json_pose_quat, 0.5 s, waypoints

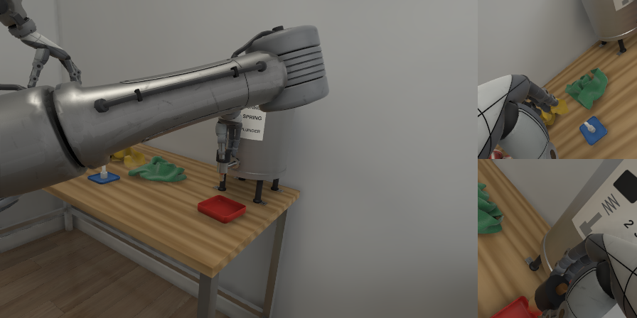R 711 -81 984, 0 1 -100, 90 44 0, 42, tips 14 22 134, 25 80 136, 6 80 136, -11 72 132. L 436 355 1133, 0 0 -100, -100 0 0, 104, tips 9 10 133, 25 -112 135, 6 -113 135, -11 -113 131. Camera 39 -595 1226, 79 54 -29, 58 -81 10
{"right": {"position": [0.711, -0.081, 0.984], "rotation": [0.003, -0.531, -0.847, -0.003], "gripper": 0.042, "thumb": [0.014, 0.022, 0.134], "index": [0.025, 0.080, 0.136], "middle": [0.006, 0.080, 0.136], "ring": [-0.011, 0.072, 0.132]}, "left": {"position": [0.436, 0.355, 1.133], "rotation": [0.001, 0.707, -0.707, -0.001], "gripper": 0.104, "thumb": [0.009, 0.010, 0.133], "index": [0.025, -0.112, 0.135], "middle": [0.006, -0.113, 0.135], "ring": [-0.011, -0.113, 0.131]}}

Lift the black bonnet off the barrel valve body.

{"right": {"position": [0.712, -0.079, 0.984], "rotation": [0.002, -0.863, -0.505, 0.002], "gripper": 0.052, "thumb": [0.013, 0.016, 0.134], "index": [0.025, 0.085, 0.135], "middle": [0.006, 0.086, 0.135], "ring": [-0.011, 0.085, 0.132]}, "left": {"position": [0.435, 0.356, 1.133], "rotation": [0.001, 0.707, -0.707, 0.000]}}
